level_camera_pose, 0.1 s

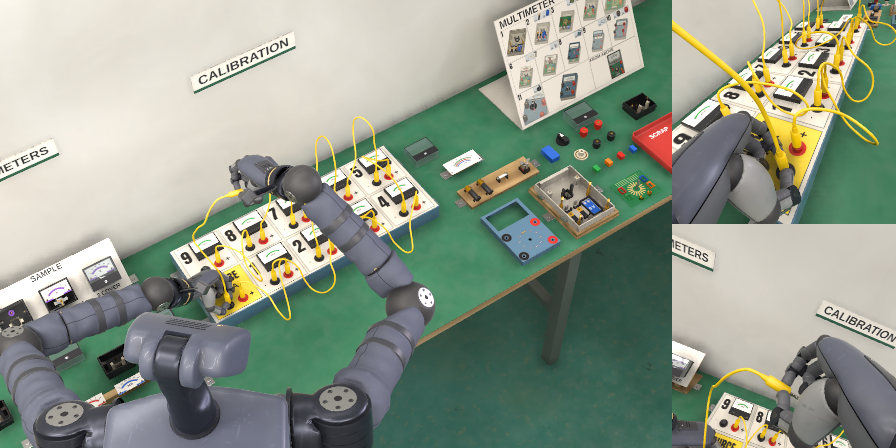R -290 1511 1316, -43 89 12, -45 -33 83, 0, tips 18 36 105, 19 56 107, 7 45 63, -11 43 56, -22 42 51. L -355 1846 1279, 46 88 -9, -24 3 -97, 4, tips 19 -33 106, 19 -58 108, 6 -45 63, -10 -43 56, -22 -42 51. Base. Camera 1894, -5 78 63, 100 6 0
R427878579457589512455467583000t500500500i500500500m500500500r500500500l500500500 L411961570546588491476503403004t500500500i500500500m500500500r500500500l500500500 B500500500

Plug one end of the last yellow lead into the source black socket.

Rt502516492i505481483l501499501 L411962570546588491476503403007t500502500i500497499m500500501r500501500l501501501
